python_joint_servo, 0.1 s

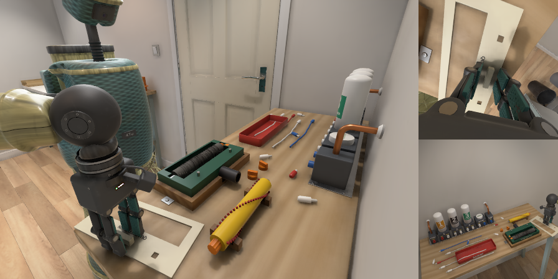R joints 112 54 76 114 104 88 39, 667 -228 24, 0 0 -100, 34 -94 0, 34. Torso joints 444. Camera 984 -297 335, -66 63 -41, 70 71 -3
arm.servo_j([1.959, 0.934, 1.322, 1.988, 1.807, 1.541, 0.676])
arm.gripper.move(0.034)
torso.move(0.444)

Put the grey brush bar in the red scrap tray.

arm.servo_j([1.984, 0.939, 1.333, 2.001, 1.797, 1.544, 0.635])
